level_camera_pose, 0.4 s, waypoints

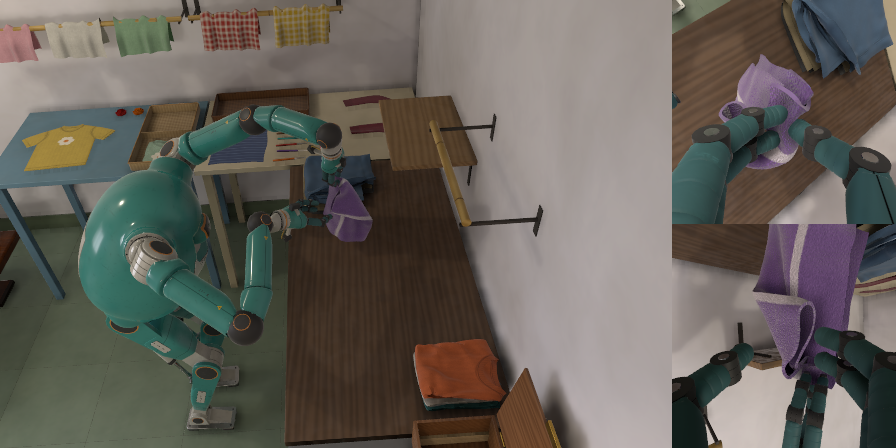R -100 1125 1309, 69 37 62, -67 -1 75, 50, tips 0 -34 145, 12 33 147, -12 33 147. L -51 1065 1405, 4 92 40, 52 -36 78, 2, tips 0 12 144, 12 -5 146, -12 -10 145. Base. Camera 2170, -3 67 74, 100 5 0
R475781577569537562433499575050t500500500i500500500m500500500 L487766601504592540552464578002t500500500i500500500m500500500 B500500500

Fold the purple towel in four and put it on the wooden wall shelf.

R475783583575536556441499581029t500514498i500489499m500488499 L487766601504592540552464578000t500487494i500511495m500507496
